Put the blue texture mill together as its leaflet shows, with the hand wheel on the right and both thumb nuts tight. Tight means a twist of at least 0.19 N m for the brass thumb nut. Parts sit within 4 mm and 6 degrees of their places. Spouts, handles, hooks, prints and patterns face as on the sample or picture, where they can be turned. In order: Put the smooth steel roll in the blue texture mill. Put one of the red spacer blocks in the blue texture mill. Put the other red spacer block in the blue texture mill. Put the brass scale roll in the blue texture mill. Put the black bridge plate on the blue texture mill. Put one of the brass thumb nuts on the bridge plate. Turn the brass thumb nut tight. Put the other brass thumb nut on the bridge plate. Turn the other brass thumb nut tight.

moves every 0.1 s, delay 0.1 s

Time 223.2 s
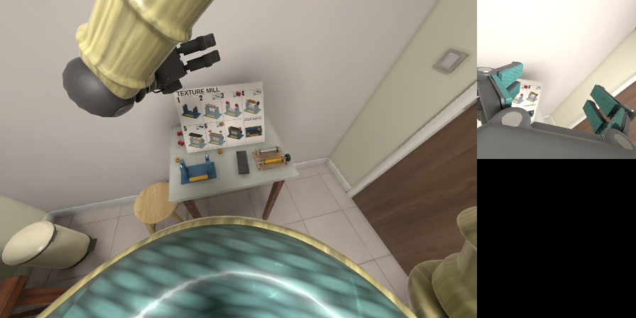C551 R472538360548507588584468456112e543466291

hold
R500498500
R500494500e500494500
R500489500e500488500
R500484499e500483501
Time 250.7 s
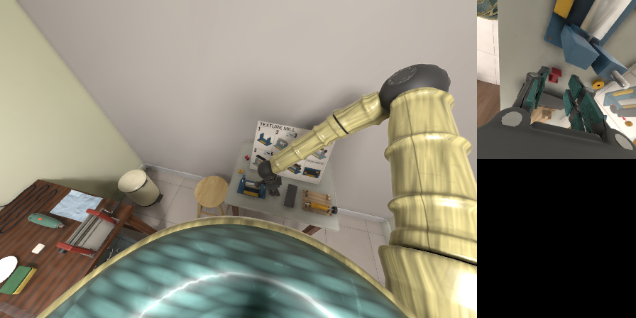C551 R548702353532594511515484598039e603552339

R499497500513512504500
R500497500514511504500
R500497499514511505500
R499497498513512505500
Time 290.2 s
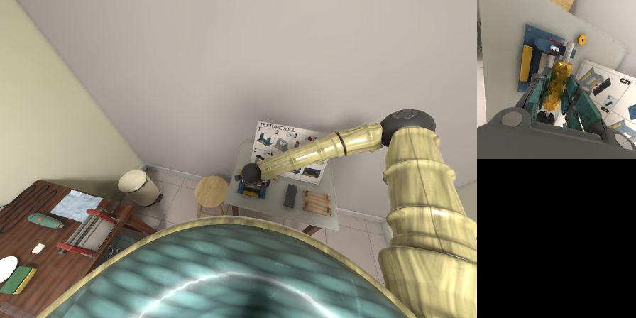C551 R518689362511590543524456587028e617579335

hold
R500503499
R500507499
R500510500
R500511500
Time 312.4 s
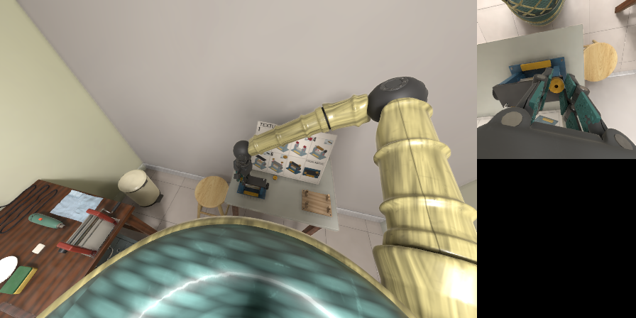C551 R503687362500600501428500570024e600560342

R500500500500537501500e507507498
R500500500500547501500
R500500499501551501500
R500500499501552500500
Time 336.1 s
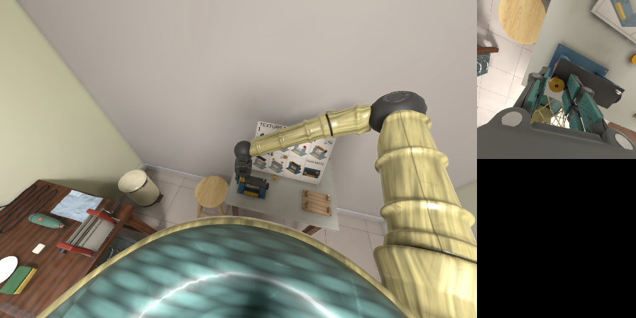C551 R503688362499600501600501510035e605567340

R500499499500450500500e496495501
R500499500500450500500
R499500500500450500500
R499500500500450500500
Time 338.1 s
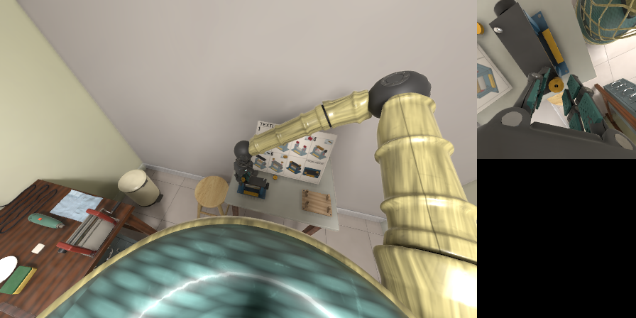C551 R503688362499600501424500435035e598557342

R500500500500480500500
hold
hold
R500500499500502499482
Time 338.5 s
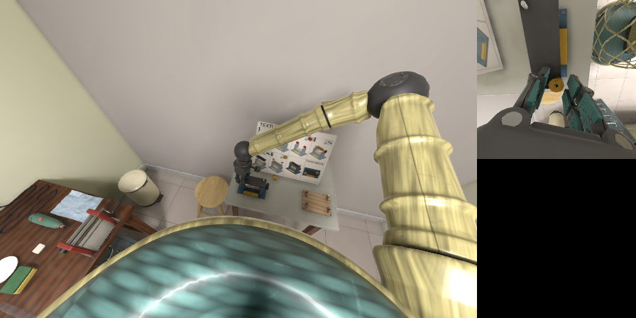C551 R503688362499600501443500418035e598557342

R500500499500503499500
R500500500500509500500
R500500500500519501500
R499500500500532500500
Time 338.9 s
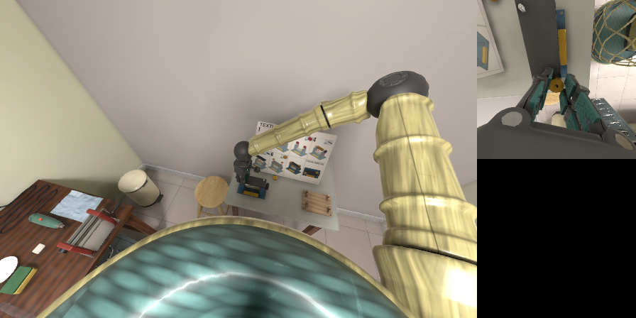C551 R503688362500600501435501424024e598557342

R499500500500544500492e505505499
R499500500500549501500
R500500500500550501500
R500500500500550501500
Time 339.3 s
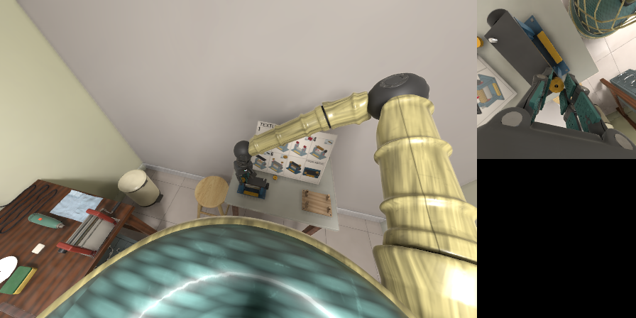C551 R503687362500600501402500479024e599558342

R500500500500551500500
R500500500500551500500
R500500500500550501500e504506499
R500500500500550500500
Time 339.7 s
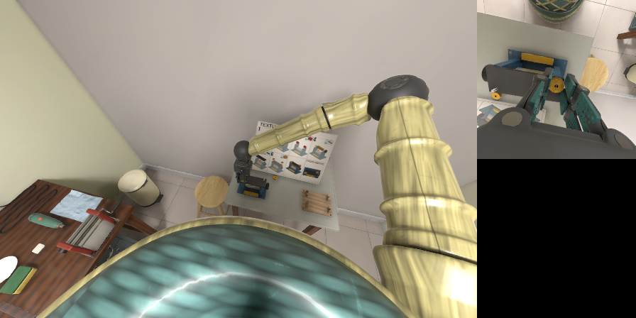C551 R503687362500600500415500552024e600560342

R500500499500550500500e505506499
R500500499500550500500
R500500499500550500500
R500500499501550500500
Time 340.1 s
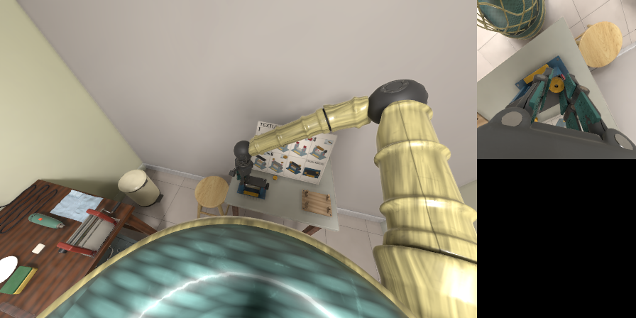C551 R503688362500600500474500596024e601562341

R500500499501550500500e504505499
R500500499500551500500
R500500499500551500500
R500500499500550500500e503506499
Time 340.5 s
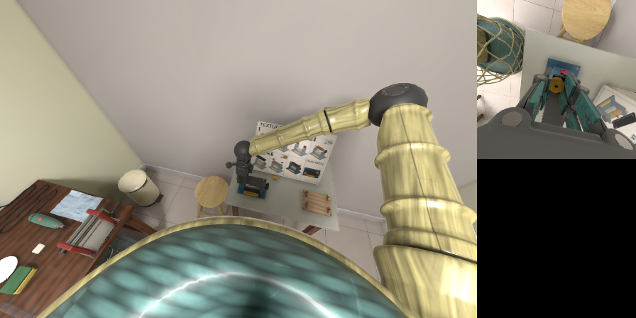C551 R503688362499600500547500588024e603564341

R500500499500550500500
R500500499500550500500
R500500499500550499500e504508499
R500500499500550499500
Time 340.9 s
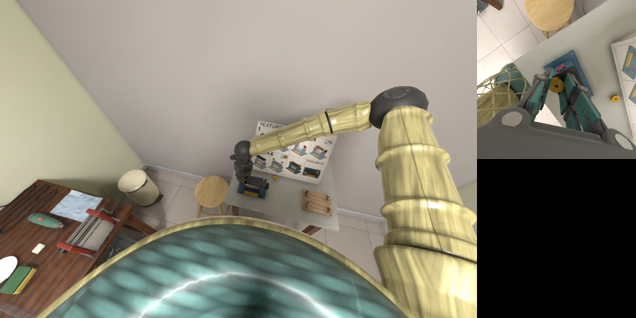C551 R503687362499600500595501532024e605567340

R500500499500550500500
R500500499500550500500
R500500500500498500500
hold
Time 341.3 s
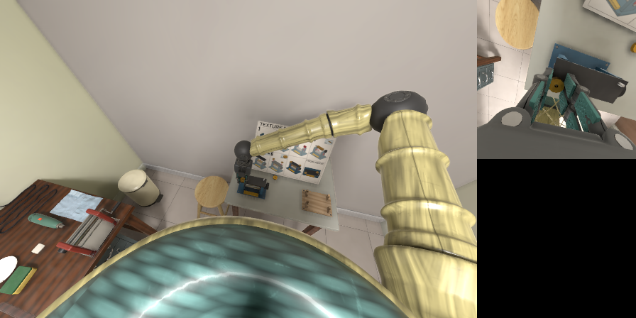C551 R504687362499600501595501468024e606568340

hold
hold
hold
R500500500500506500500
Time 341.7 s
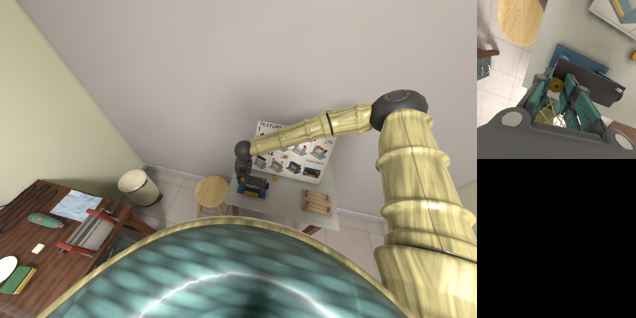C551 R504687362499600501599501487023e606567340

R500500500500513500500
R500500500500516500500
R500500500500514500500
R500500500500509500500
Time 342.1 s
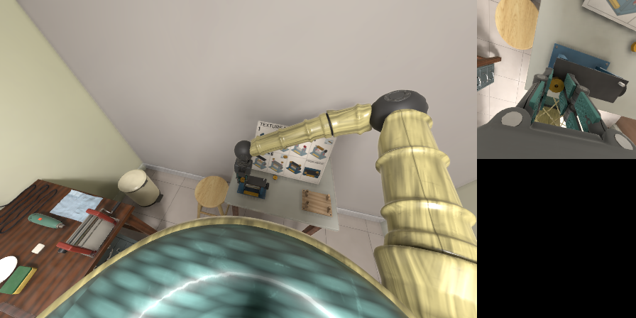C551 R504687362499600501596501471023e606568340

hold
hold
R500500500500502500512
hold
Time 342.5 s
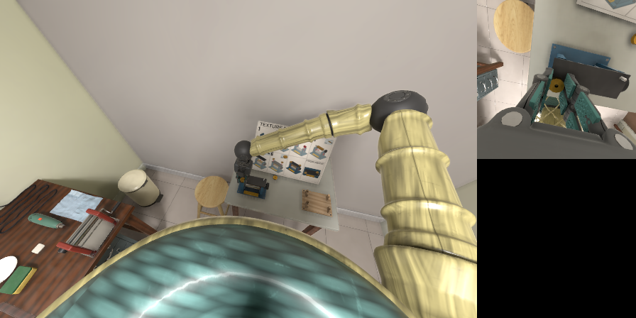C551 R504687362499600501595501468024e606568340

hold
hold
hold
hold
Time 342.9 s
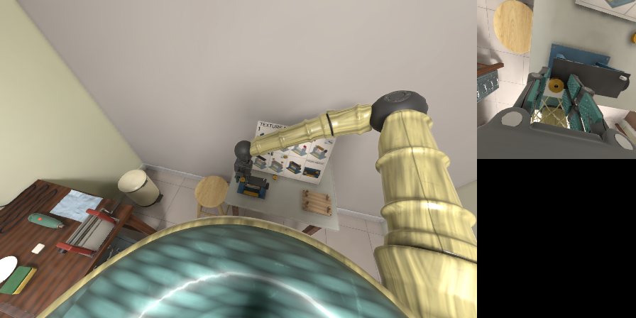C551 R504687362499600501594501466036e606568340

R499493500500499500500e502498499
R500486500e506494497
R503479501501499500500
R507477502502499500500
